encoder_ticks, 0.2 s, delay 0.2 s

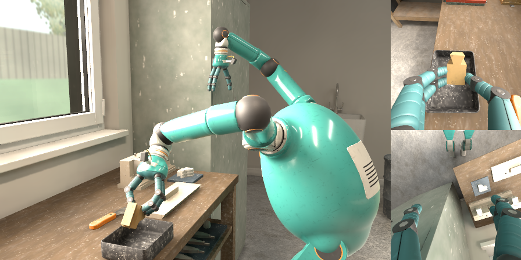R joints 154 47 -79 70 127 -115 -24, 436 -54 399, 0 0 -100, 0 100 0, 126, tips 0 -75 146, 12 74 147, -12 74 147. L joints 104 144 -97 127 -117 91 25, 191 675 105, -20 64 -74, 96 29 -1, 28, tips 0 24 145, 12 -22 146, -12 -22 146. Torso joints 402. Base. Camera -485 1278 448, 62 -77 -15, -78 -63 0
3803,2588,1154,2848,3497,736,1777,126,0,-75,146,12,74,147,-12,74,147,3236,3683,943,3491,719,3085,2336,28,0,24,145,12,-22,146,-12,-22,146,402,0,0,2048

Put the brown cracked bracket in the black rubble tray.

3802,2588,1154,2848,3497,736,1777,126,0,-75,146,12,74,147,-12,74,147,3229,3686,937,3481,713,3078,2340,13,0,4,137,12,-7,141,-12,-7,142,402,0,0,2048
